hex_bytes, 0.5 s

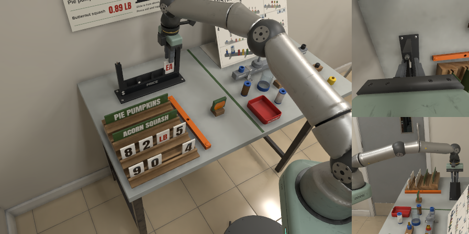R -2 681 871, -1 100 -1, 48 0 -88, 21. Camera 807, 3 77 64, 100 -4 0

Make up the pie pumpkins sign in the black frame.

6FABF66887F8786800CF8
